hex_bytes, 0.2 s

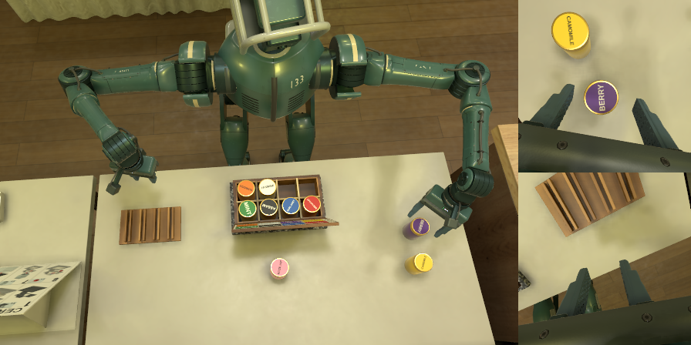R -332 1014 372, 0 100 0, -99 0 16, 40. L 468 1051 247, -23 94 -25, -75 -1 66, 78. Base. Camera 1929, 0 93 36, 100 0 0

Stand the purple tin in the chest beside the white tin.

800800800800800800A3E7CE7D98458008008004AC800800800
